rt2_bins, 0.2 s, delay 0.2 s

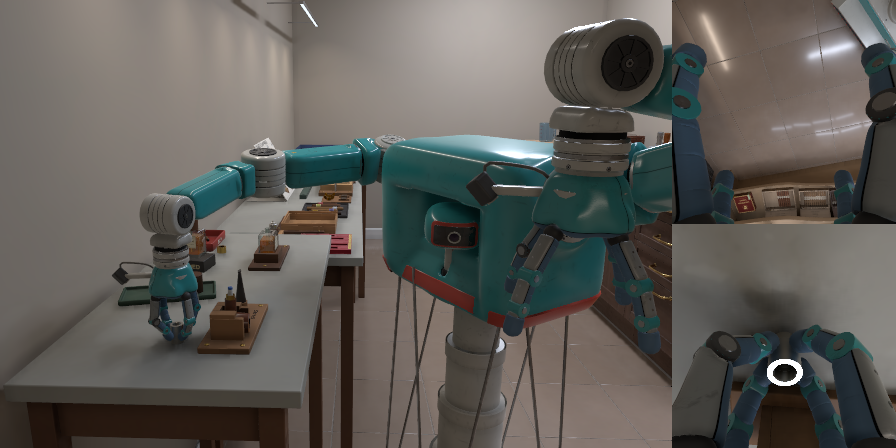R 595 -118 22, 0 -1 -100, -93 -38 0, 17, tips 0 -14 123, 15 0 123, 0 16 123, -15 0 123. L 350 492 246, 0 0 -100, 0 -100 0, 126, tips 0 73 123, 73 0 123, 0 -73 123, -73 0 123. Base. Camera 757 801 441, -45 -86 -24, -89 46 0

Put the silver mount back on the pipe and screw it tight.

0 128 128 156 128 128 145 254 128 128 128 128 128 129 128 128 128 128 128 129 128 128 128 128 128 128 0 128 128 128 128 128 128 128 128 128 128 128 128 128 128 128
